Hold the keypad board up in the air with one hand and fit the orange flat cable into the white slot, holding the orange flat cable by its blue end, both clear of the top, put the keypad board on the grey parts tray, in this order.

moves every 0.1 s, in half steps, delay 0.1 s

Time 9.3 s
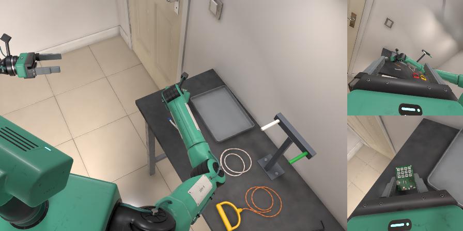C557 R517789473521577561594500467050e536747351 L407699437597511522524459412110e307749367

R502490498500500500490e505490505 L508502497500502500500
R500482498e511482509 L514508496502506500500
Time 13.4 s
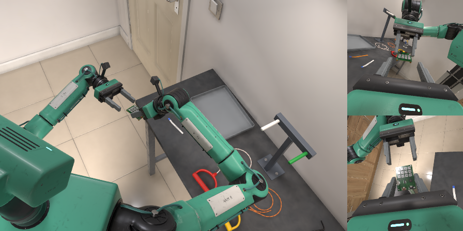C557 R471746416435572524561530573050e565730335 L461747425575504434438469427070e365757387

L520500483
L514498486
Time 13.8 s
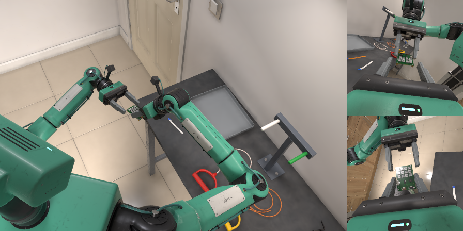C557 R471746416435572524561530573050e565730335 L466747422575505434438469428070e368758386

hold
hold
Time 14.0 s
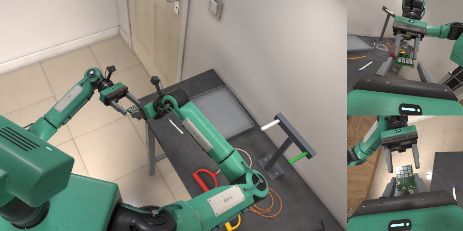C557 R471746416435572524561530573050e565730335 L467747421575505434438469427070e368759385

L498498498500500500460
L498498498500500500460
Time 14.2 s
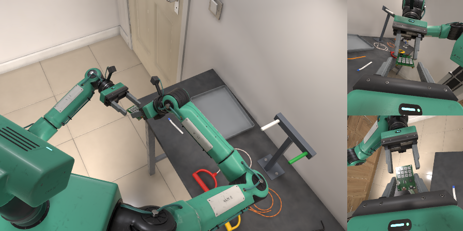C557 R471746416435572524561531573050e565730335 L467747421575505434438469427070e368759385

L498498498500500500460
L498498498500500500490
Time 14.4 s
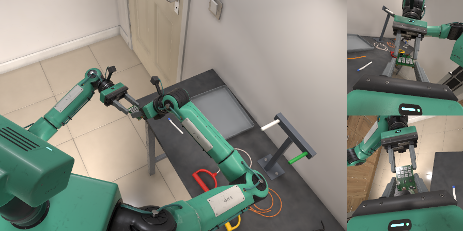C557 R471746416435572524561530573050e565730335 L467747421575505434438469428050e368759385

L498498498500500500490
L498498498500500500490
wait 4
R497498496500500500521
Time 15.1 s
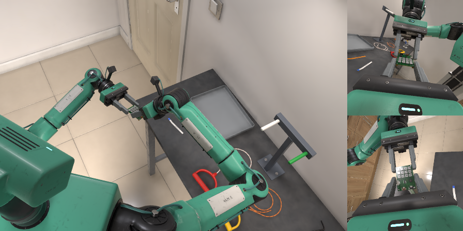C557 R471746416435572524561531573050e565730335 L467747421575505434438469428049e368759385

hold
R498498498
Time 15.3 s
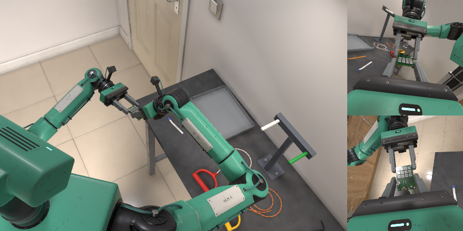C557 R471746416435572524561531573061e565730335 L467747421575505434438469428049e368759385

hold
R500496498
R505490495
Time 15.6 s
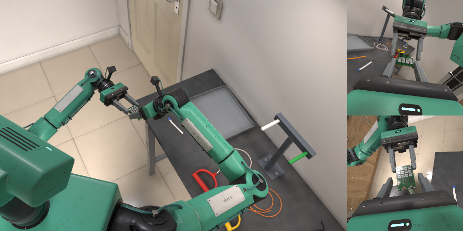C557 R471746416435572524561531573071e565730335 L467747421575505434438469428049e368759385

R513482492
R523470489
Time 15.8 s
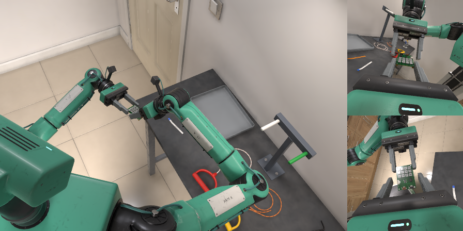C557 R471745416435572524561531573071e565730335 L467747421575505434438469428049e368759385

R533466489500500498460
R542472494497502494460
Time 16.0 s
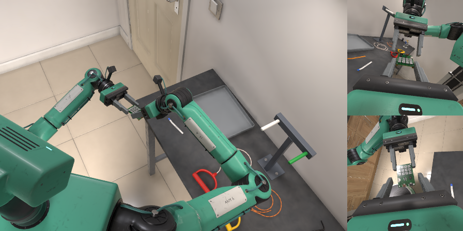C557 R474742415435572524561531573071e567728333 L467747421575505434438469428049e368759385

R549488507495506491460 L502498498502498500500
R552512523490510485479 L505500495504496501500
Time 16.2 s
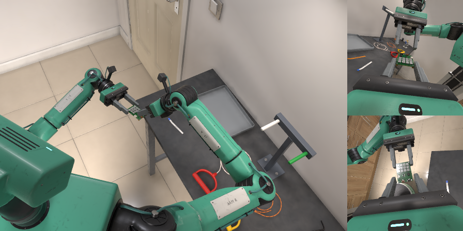C557 R479739414437574524562530572039e569726332 L467747421575505434438469428049e368759385

R555532535487512478500 L513504492509492505500
R558546542484514474500 L525508488515488508500
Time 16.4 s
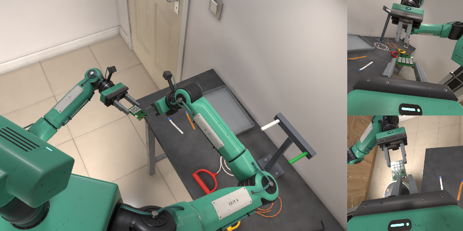C557 R485740417442578523566529569018e570724332 L467747421576506435440470426049e368759385

R561554546484516472500 L534512483520484511500
R561554544484516472500 L538512483524480513500
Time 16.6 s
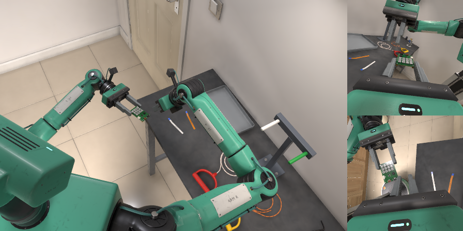C557 R491746422450584521572527564018e569722335 L470748420578512439444472422049e367759384

R561550544484516472500 L540512482526478514500
R562548542484516472500 L540512484526476514500
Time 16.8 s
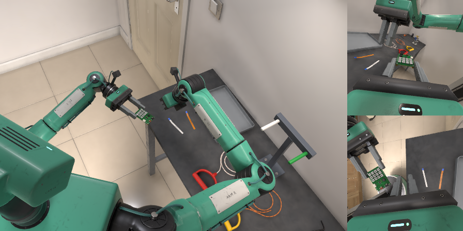C557 R498752427461590518579523558018e567721339 L475750418582521446451477416049e366760384

R562546540484516472500 L538510485526476514500
R562544540484516472500 L537510487528476514500e502502498
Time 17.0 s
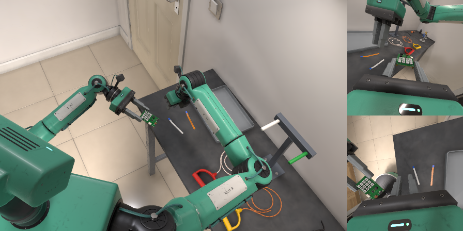C557 R505758432471595514584518551018e565720343 L480752416585531456460483410049e365760383

R560544538484516472500 L533508489526478514500e506500499
R557544534486514474500 L531506490526478514500e508498503
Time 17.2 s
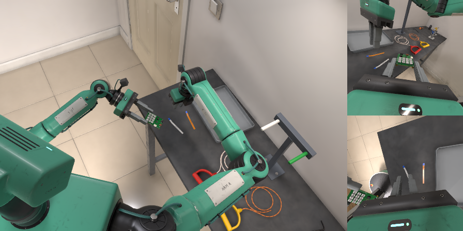C557 R512763437481598509588512545018e563719347 L484753415586540468469491405049e365761383

R546544528489512479500 L529504490527478516500
R531550518492508483500 L527502490527478516500
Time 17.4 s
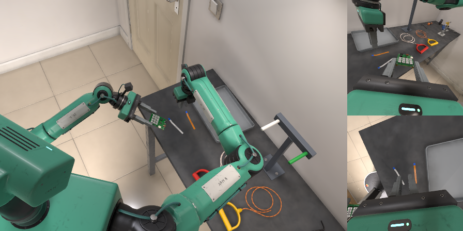C557 R519768441491600504592506540018e559718352 L488754414586547479477499403049e365761383

R518552510496504488500 L525500492526478514500
R507548505 L523498493528478514500
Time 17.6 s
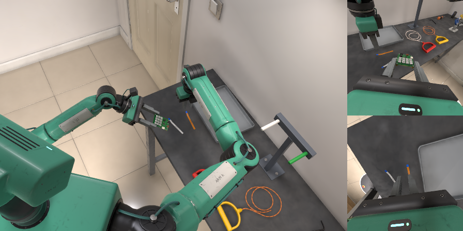C557 R523774443498600500593502536018e556718355 L491754413584554491485508401049e367760384

R502538500 L521496493526478514500
R498524498 L517496494522480513500
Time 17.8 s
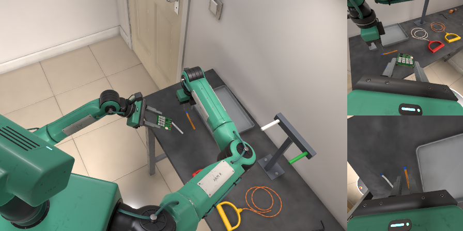C557 R524779444500600500593500536018e555720355 L494754413581558504493517402049e369760384

R498510498 L511494494518484510500
R498502498 L506494497513490504500
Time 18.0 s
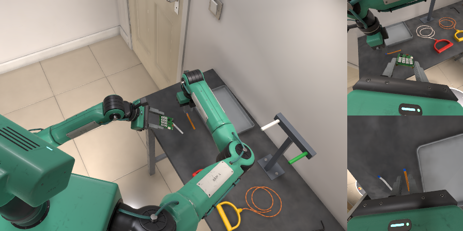C557 R524783444500600500593500536018e554721355 L496754412577562515499525403049e372760384

L502496498506496503500
hold
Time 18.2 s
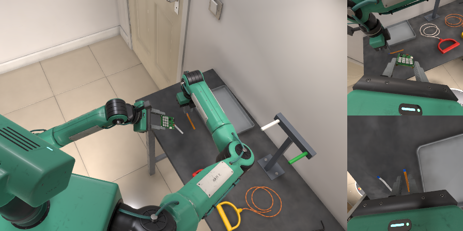C557 R524783444500600500593500536018e554721355 L497754412575562522503530405049e374760383

hold
hold
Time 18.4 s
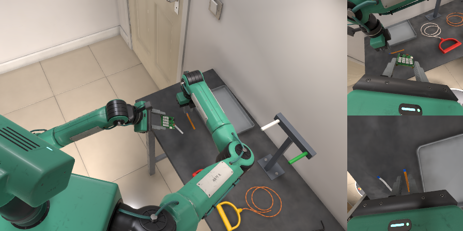C557 R524783444500600500593500536018e554721355 L497754412574563523503531405049e375760384

R498502498
R498508498
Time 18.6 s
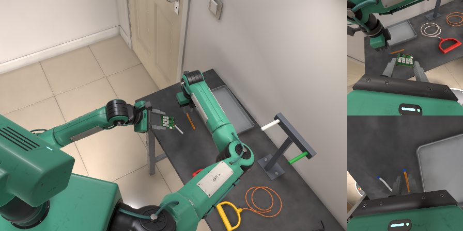C557 R524783444500600500593500536018e554721355 L497754412574563523503531405049e375760384

R498516500500498500500
R498522500
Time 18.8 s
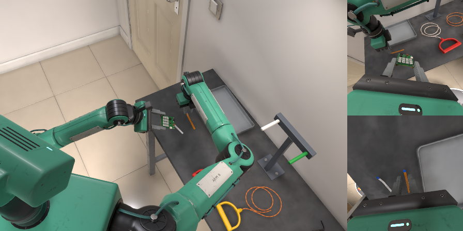C557 R524785444500600500593500536018e554722355 L497754412574563523503531405049e375760384

R498524498
R498520498500498498500
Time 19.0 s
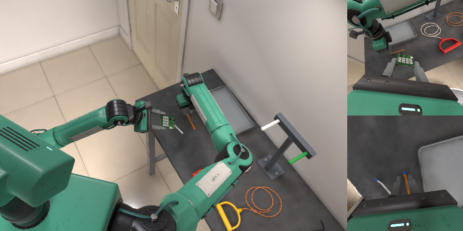C557 R524788444499600500593500537018e553723355 L497754412574563523503531405049e375760384

R498516498
R498512498500500500500
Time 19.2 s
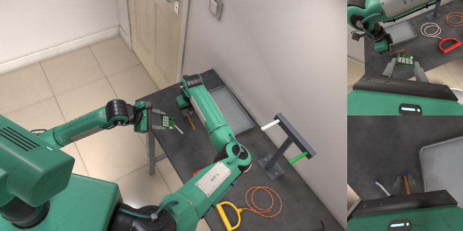C557 R524790444500600500593500537018e553724355 L497754412574563523503531405049e375760384

R498506498
R498502498
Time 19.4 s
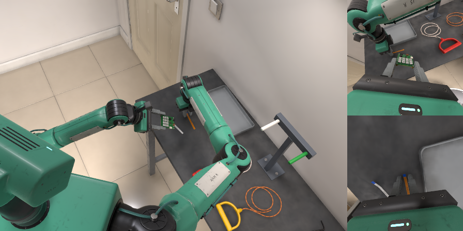C557 R524792444500600500593500537018e552724356 L497754412574563523503531405049e375760384

hold
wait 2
R498500498500500500482
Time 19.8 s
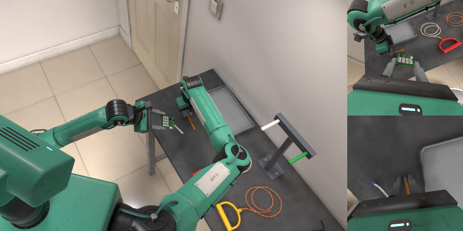C557 R524792444500600500593500537018e552724356 L497754412575563523503531405049e375760384

hold
hold
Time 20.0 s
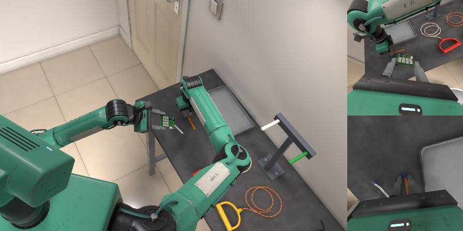C557 R524792444499600500593501537007e552724356 L497754412575563523503531405049e375760384

hold
hold
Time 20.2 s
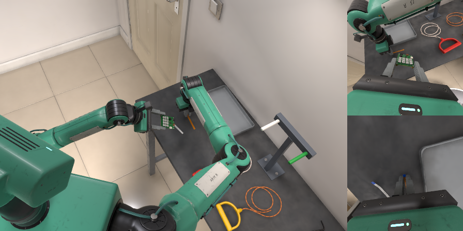C557 R524792444500600500593500537007e552724356 L497754412575563523503531405049e375760384

R498492498
R498482498
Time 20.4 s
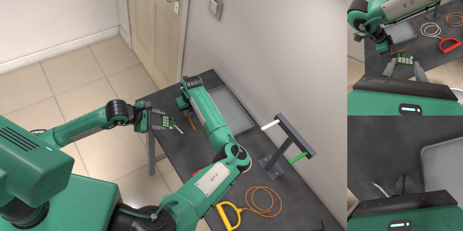C557 R524792444500600500593500537007e552724356 L497754412574563523503531405049e375760384

R498464498
R497448496
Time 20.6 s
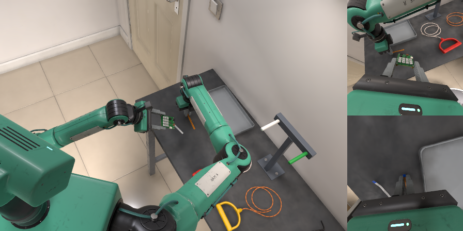C557 R524790444500600500593500537007e552724356 L497754412574563523503531405049e375760384

R495432493500500502500
R492424483499502506500
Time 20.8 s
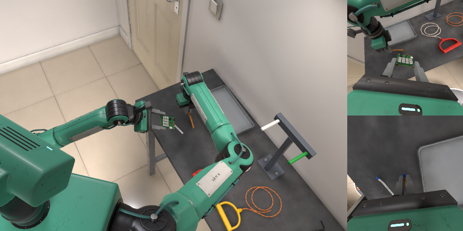C557 R524783444500600500593500537007e554722355 L497754412575563523503531405049e375760384

R486416472497502510500
R482412458496502515500
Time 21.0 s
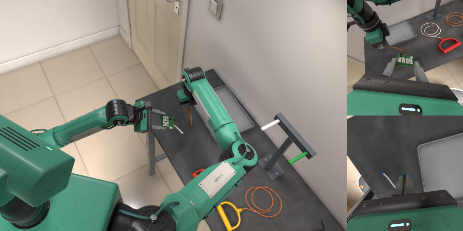C557 R523775442497600500593503537007e556719354 L497754412575563523503531405049e375760384

R476412447497504519500
R471412439497504521500
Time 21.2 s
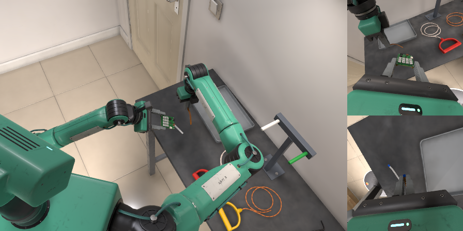C557 R521765437491600499593509536007e560717352 L497754412575563523503531405049e375760384

R468422430495504525500
R465432422494506529500
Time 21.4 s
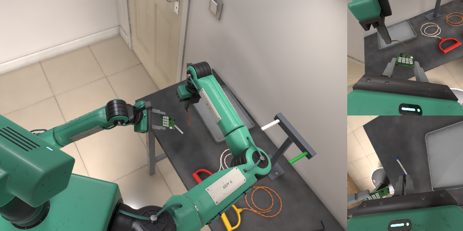C557 R518756430483599499593516534007e564715347 L497754412575563523503531405049e375760384

R464454414492506531500
R461480411493506533500
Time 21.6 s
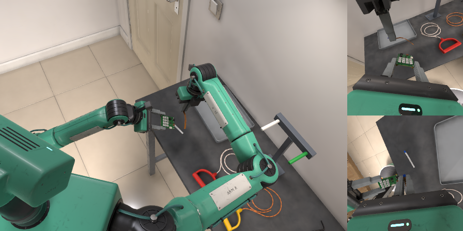C557 R515749421472596497591527531007e568714342 L497754412575563523503531405049e375760384

R461510413493508533500
R464534416494506531500
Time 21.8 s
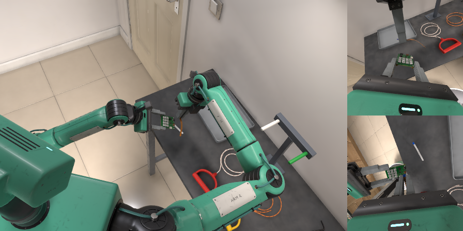C557 R511748412461592496588539528007e572716334 L497754412575563523503531405049e375760384

R469552426494506529500
R473560439495504525500
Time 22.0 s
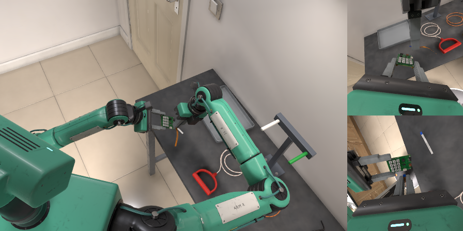C557 R507753403451587495583549526007e575719325 L497754412575563523503531405049e375760384

R479550463497504519500
R486532486498502512500
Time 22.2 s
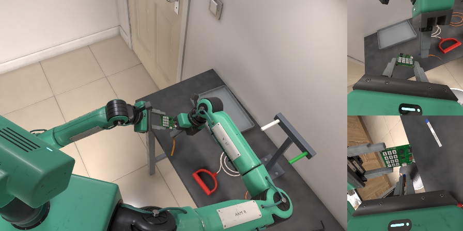C557 R505760397443582494579557523007e577722318 L497754412574563523503531405049e375760384

R491512505499502506500
R494498517
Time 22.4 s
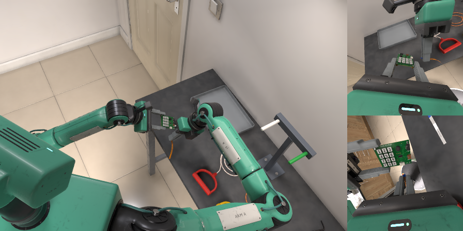C557 R504763396440580494577560522007e577724315 L497754412574563523503531405049e375760384

R496494517
R497494510
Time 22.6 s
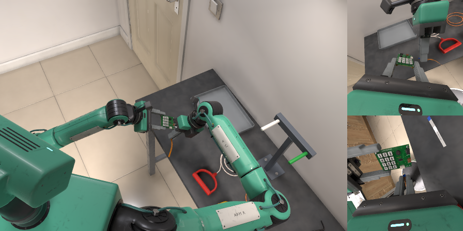C557 R504762399439579494577560522007e576725317 L497754412574563523503531405049e375760384

hold
hold
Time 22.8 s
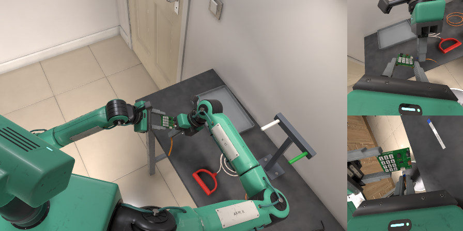C557 R504762400440579494577560522007e575725318 L497754412574563523503531405049e375760384

hold
R496498501
R496498503500500498500
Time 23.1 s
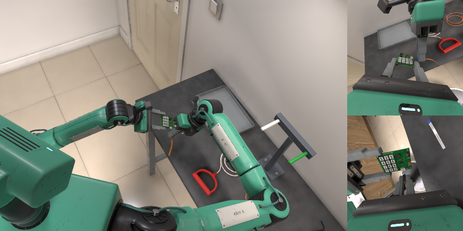C557 R504762400440579494577560522007e575725318 L497754412574563523503531405049e375760384

R497498505499500496500
R497498506499500496500
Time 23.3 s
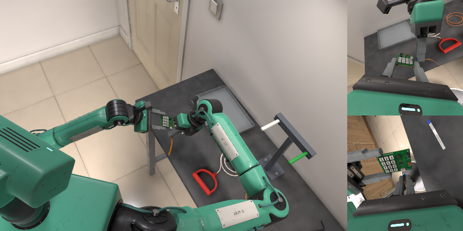C557 R503762400440580494577560522007e575725319 L497754412574563523503531405049e375760384

R497498505499500496500
R496498503
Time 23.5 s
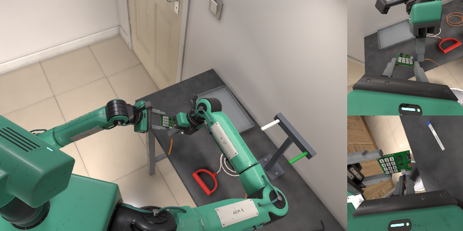C557 R503762401441581494578559522007e575725320 L497754412574563523503531405049e375760384

hold
hold
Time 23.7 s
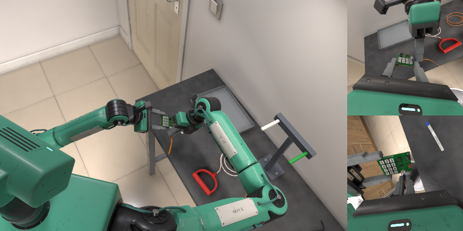C557 R503762402442581494579558521007e574725321 L497754412574563523503531405049e375760384

hold
R498496500
hold
